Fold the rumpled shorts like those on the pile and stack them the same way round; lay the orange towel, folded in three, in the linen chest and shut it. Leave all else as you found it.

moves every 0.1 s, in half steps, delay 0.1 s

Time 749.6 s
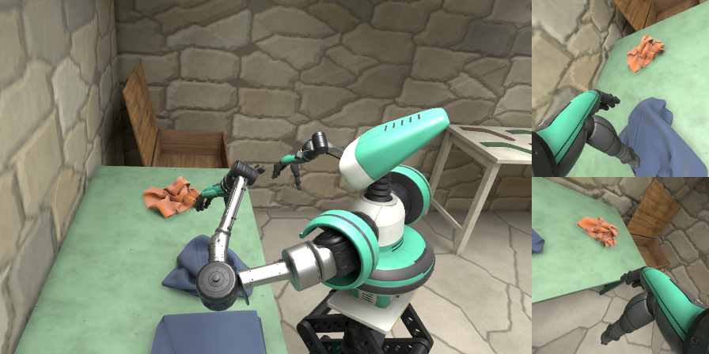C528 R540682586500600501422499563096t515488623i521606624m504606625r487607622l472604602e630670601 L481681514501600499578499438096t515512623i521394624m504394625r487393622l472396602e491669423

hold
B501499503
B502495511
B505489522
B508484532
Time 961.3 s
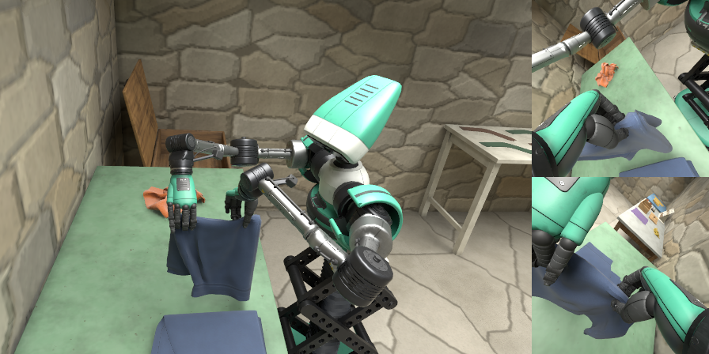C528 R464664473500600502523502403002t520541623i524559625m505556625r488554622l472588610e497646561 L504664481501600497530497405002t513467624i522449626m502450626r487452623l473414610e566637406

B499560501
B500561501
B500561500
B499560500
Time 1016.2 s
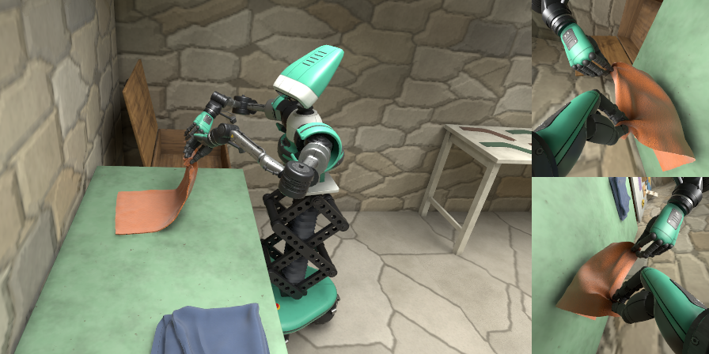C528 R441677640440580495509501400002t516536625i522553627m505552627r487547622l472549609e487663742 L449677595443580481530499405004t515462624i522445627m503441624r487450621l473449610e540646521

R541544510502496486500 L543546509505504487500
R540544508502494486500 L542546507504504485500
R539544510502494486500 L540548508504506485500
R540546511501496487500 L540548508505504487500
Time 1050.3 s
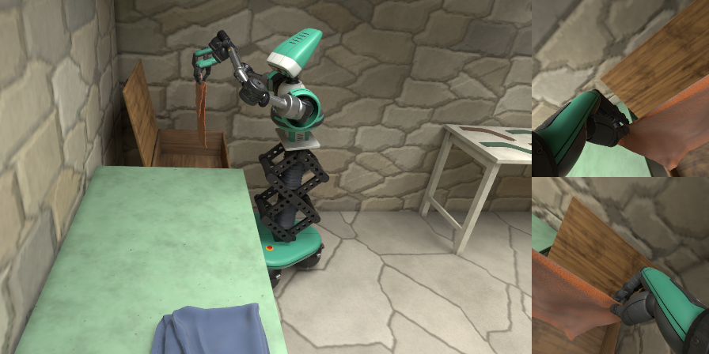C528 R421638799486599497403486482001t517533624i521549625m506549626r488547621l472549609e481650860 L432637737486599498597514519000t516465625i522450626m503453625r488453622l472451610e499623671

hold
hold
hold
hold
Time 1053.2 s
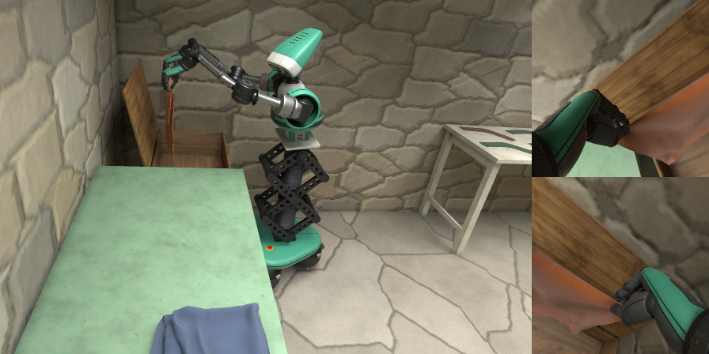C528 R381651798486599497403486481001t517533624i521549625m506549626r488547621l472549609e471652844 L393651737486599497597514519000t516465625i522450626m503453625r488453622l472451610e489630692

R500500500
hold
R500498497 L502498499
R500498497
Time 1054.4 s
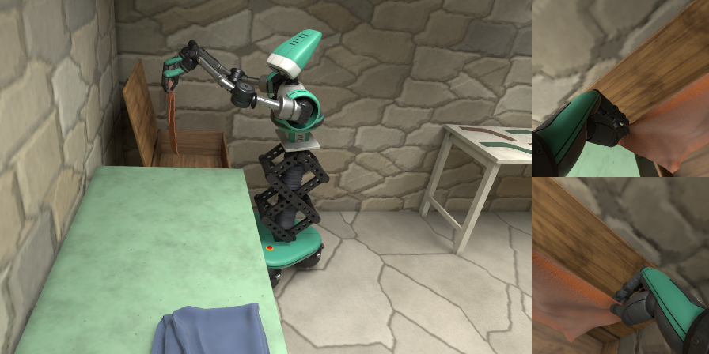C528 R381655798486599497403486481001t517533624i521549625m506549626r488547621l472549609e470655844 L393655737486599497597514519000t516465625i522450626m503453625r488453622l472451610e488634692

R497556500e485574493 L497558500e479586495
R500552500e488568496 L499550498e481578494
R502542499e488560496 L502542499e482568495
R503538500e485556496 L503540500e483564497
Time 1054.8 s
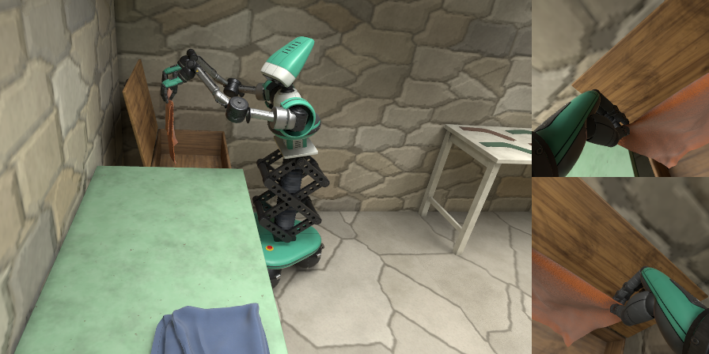C528 R380667798487599497403487481001t517533624i521549625m506549626r488547621l472549609e467670842 L392667737487599497597513519000t516465625i522450626m503453625r488453622l472451610e483652691

R500538500e485556496 L500540500e482562498
R500540500e485556496 L498540501e483564500
R500538500e485554496 L500538500e483562500
R501534502e485552496 L503534500e483560500
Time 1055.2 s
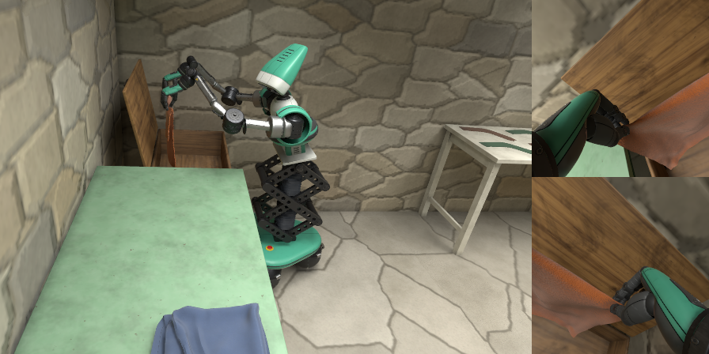C528 R380676798487599497403487481001t517533624i521549625m506549626r488547621l472549609e464683841 L392676737487599497597513519000t516465625i522450626m503453625r488453622l472451610e479666691

R503532500e482550495 L503532500e481558501
R503534500e481556494 L503536500e481564504
R503534500e480558492 L503534500e479566505
R503526500e479554491 L503526500e480564509
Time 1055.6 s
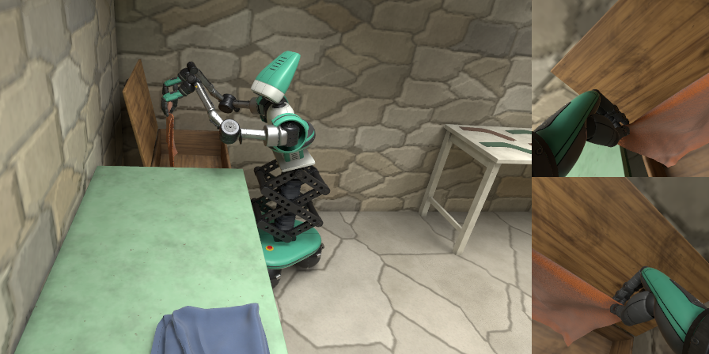C528 R380684798487599497403487481001t517533624i521549625m506549626r488547621l472549609e461695841 L393684737487599497597513519000t516465625i522450626m503453625r488453622l472451610e475680691

R503512500e479542488 L504512499e480552514
R506498501e488522489 L506498501500500503500e489532512
R506492501501500502500 Le497512510
L504496499500500500500
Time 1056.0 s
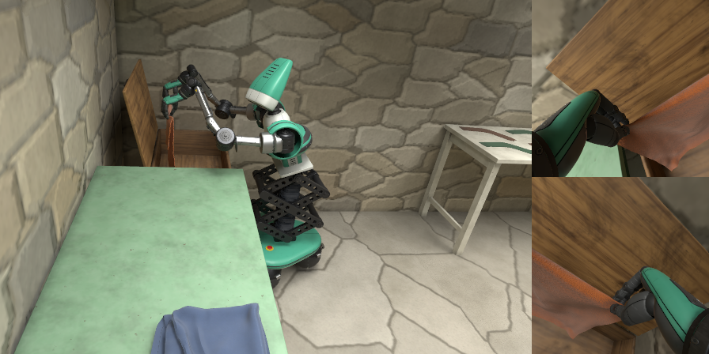C528 R381686798487599497403487481001t517533624i521549625m506549626r488547621l472549609e457704838 L393686737486599497597514519000t516465625i522450626m503453625r488453622l472451610e471691693

R503504500500500500500
hold
hold
hold
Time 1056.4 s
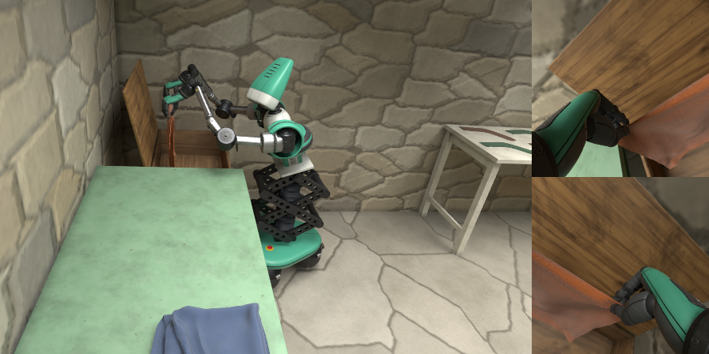C528 R381686798486599497403486481001t517533624i521549625m506549626r488547621l472549609e457704838 L393686737486599497597514519000t516465625i522450626m503453625r488453622l472451610e472691693

hold
hold
R500500500
hold
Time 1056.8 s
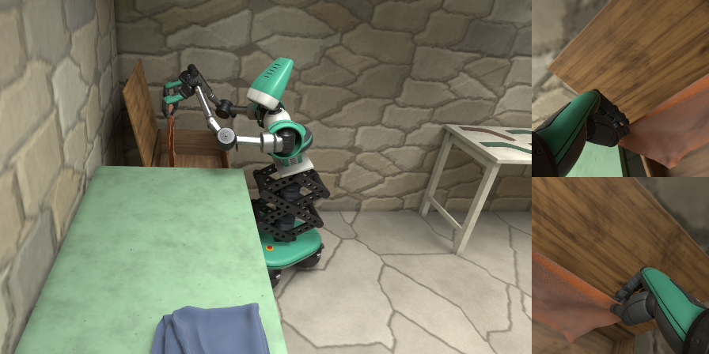C528 R381686798486599497403486481001t517533624i521549625m506549626r488547621l472549609e457704838 L393686737486599497597514519000t516465625i522450626m503453625r488453622l472451610e472691693

hold
hold
hold
hold
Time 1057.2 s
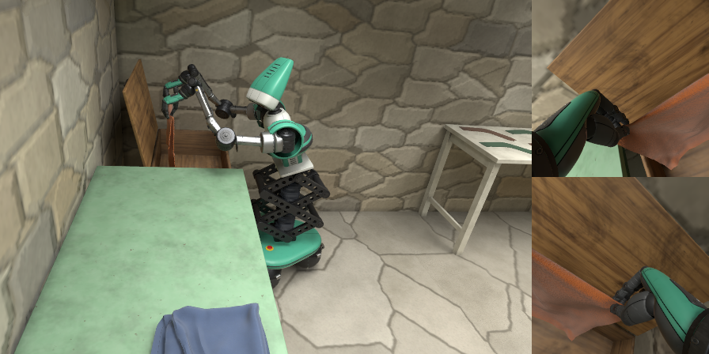C528 R381686798486599497403486481001t517533624i521549625m506549626r488547621l472549609e457704838 L393686737486599497597514519000t516465625i522450626m503453625r488453622l472451610e472691693

hold
hold
hold
hold
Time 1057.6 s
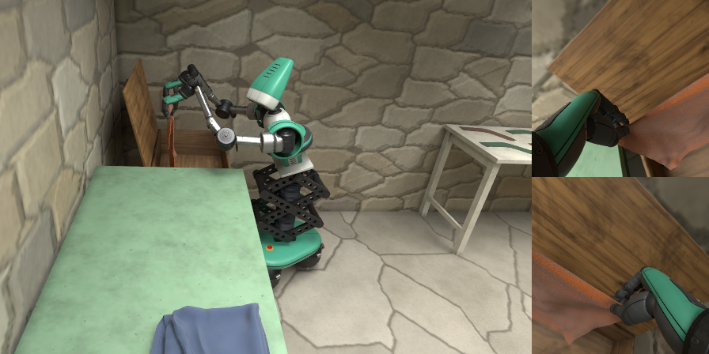C528 R381686798486599497403486481001t517533624i521549625m506549626r488547621l472549609e457704838 L393686737486599497597514519000t516465625i522450626m503453625r488453622l472451610e472691693

hold
hold
hold
hold
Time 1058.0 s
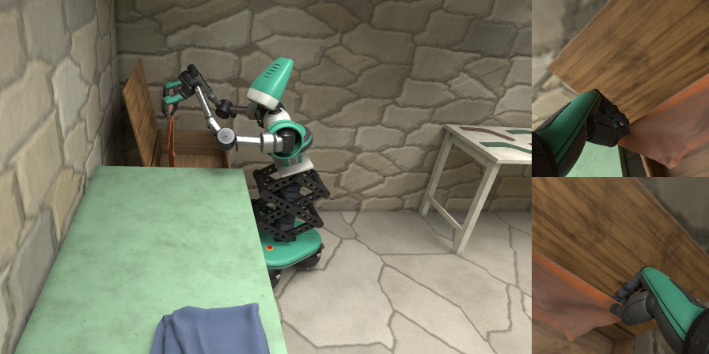C528 R381686798486599497403486481001t517533624i521549625m506549626r488547621l472549609e457704838 L393686737486599497597514519000t516465625i522450626m503453625r488453622l472451610e472691693

hold
hold
hold
L501498502e502484486
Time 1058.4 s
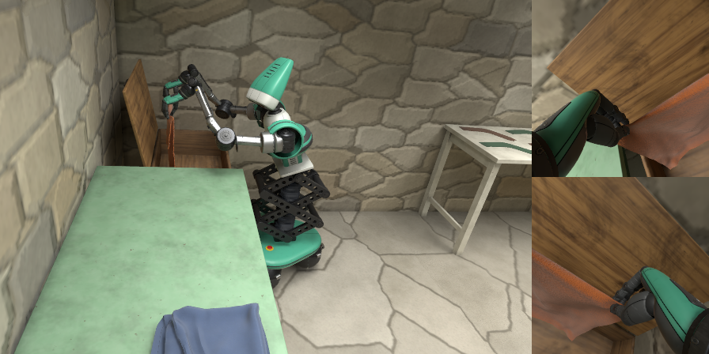C528 R381686798486599497403486481001t517533624i521549625m506549626r488547621l472549609e457704838 L393686737487599497597514519000t516465625i522450626m503453625r488453622l472451610e472691693

Le505462469
Le508450463
Le510448466
Le514446468
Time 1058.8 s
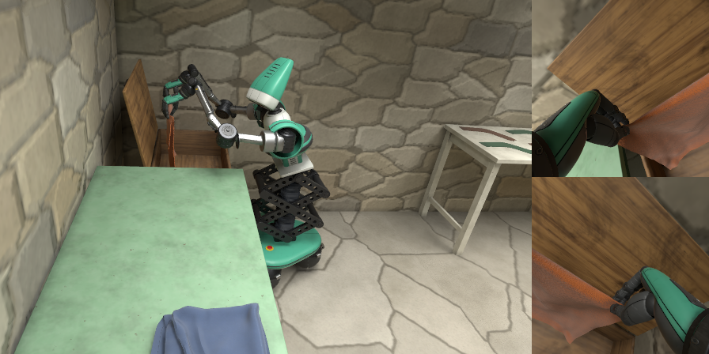C528 R381686798486599497403486481001t517533624i521549625m506549626r488547621l472549609e457704838 L393686737487599497597514519000t516465625i522450626m503453625r488453622l472451610e473685688

L501498502e516444474
Le518442480
Le518442487
Le520442491
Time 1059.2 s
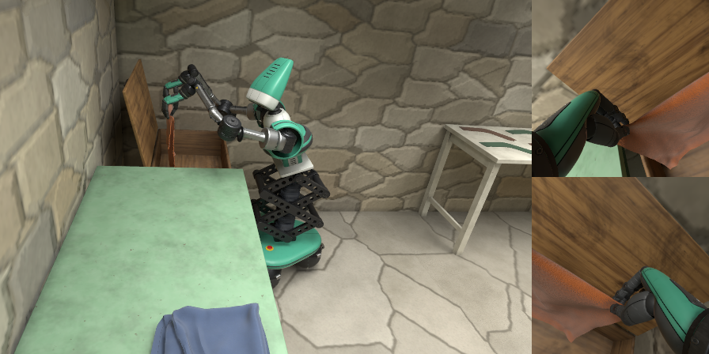C528 R381686798486599497403486481001t517533624i521549625m506549626r488547621l472549609e457704838 L393686737487599497597514520000t516465625i522450626m503453625r488453622l472451610e476673683

Re501500502 Le523444494
hold
hold
hold
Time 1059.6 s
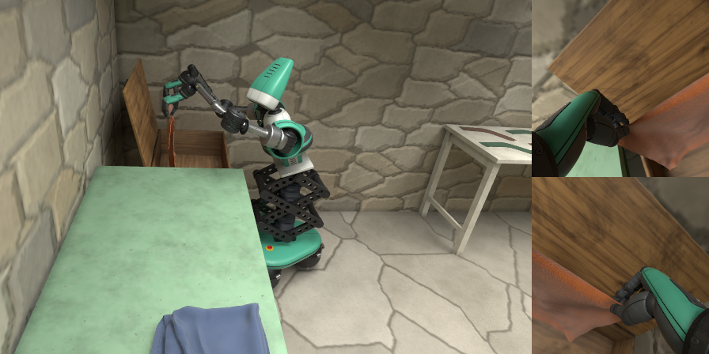C528 R381686798486599497403486481001t517533624i521549625m506549626r488547621l472549609e457704838 L393686737487599497597514520000t516465625i522450626m503453625r488453622l472451610e480662681

hold
hold
hold
Re503494508
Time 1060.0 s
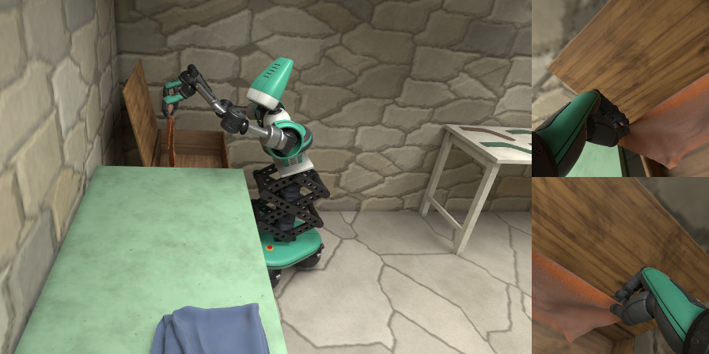C528 R381686798486599497403486481001t517533624i521549625m506549626r488547621l472549609e457704838 L393686737487599497597514520000t516465625i522450626m503453625r488453622l472451610e480662681

Re508482526
Re512470538
Re513464540
Re515462536
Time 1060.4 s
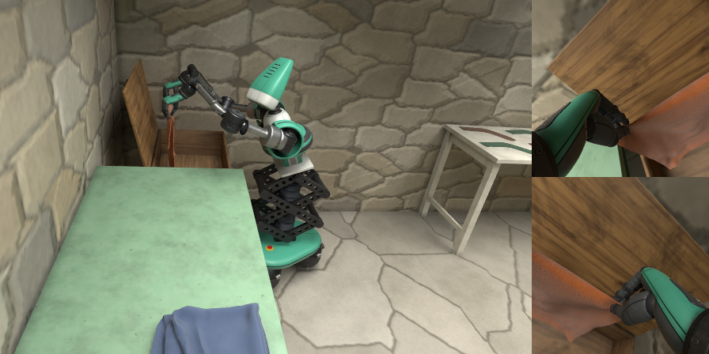C528 R381686798486599498403486481001t517533624i521549625m506549626r488547621l472549609e458700843 L393686737487599497597513520000t516465625i522450626m503453625r488453622l472451610e480663681

R502498499e516462533
Re514468527
hold
hold
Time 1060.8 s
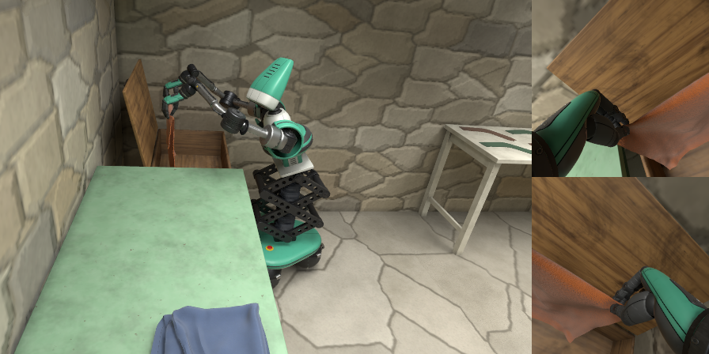C528 R381686798486599497403486481001t517533624i521549625m506549626r488547621l472549609e461692850 L393686737487599497597513520000t516465625i522450626m503453625r488453622l472451610e480663681

hold
hold
hold
hold
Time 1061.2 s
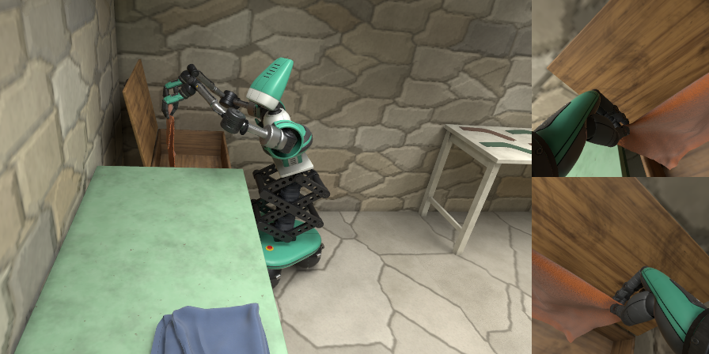C528 R381686798486599497403486481001t517533624i521549625m506549626r488547621l472549609e462692850 L393686737487599497597514520000t516465625i522450626m503453625r488453622l472451610e480663682

hold
hold
hold
hold
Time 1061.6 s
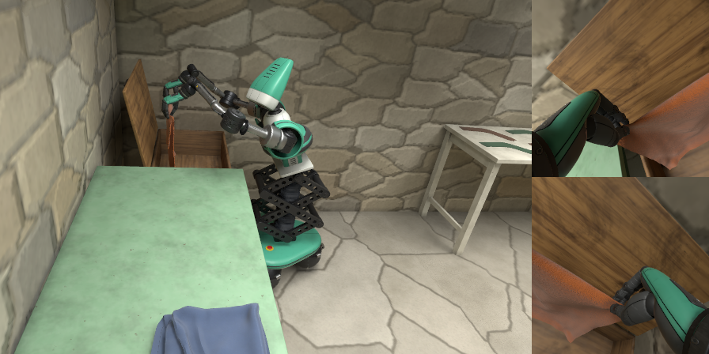C528 R381686798486599497403486481001t517533624i521549625m506549626r488547621l472549609e462692850 L393686737487599497597514520000t516465625i522450626m503453625r488453622l472451610e480663682

hold
hold
hold
R492506499 L493506497e501496502
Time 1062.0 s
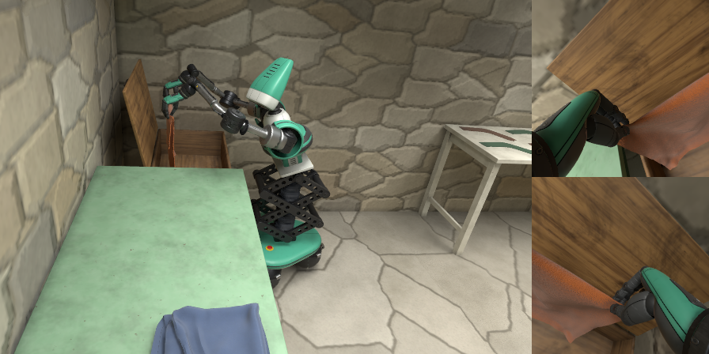C528 R381686798486599497403486481001t517533624i521549625m506549626r488547621l472549609e462692850 L393686737487599497597514520000t516465625i522450626m503453625r488453622l472451610e480663682

R482516495 L482514495
R473528492 L473526492
R467540491 L467540491
R470546492 L468546493
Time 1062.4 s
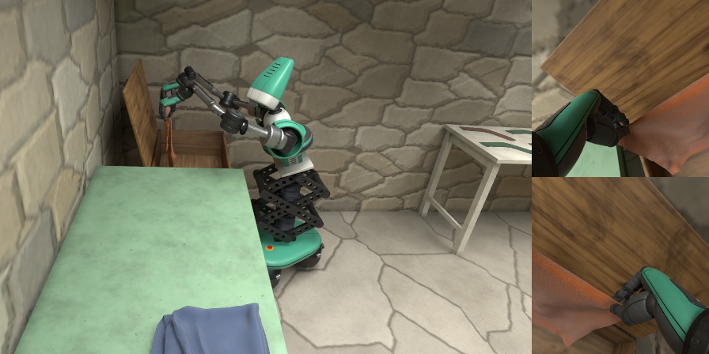C528 R377691797487599497403486481001t517533624i521549625m506549626r488547621l472549609e461692849 L389691736487599497597513520000t516465625i522450626m503453625r488453622l472451610e479664683

R477548494 L475548493500502503500
R490550497500500500500 L488550496
R502550499 L500550497500500500500
R514550502500500497500 L514550502501500494500e499514488
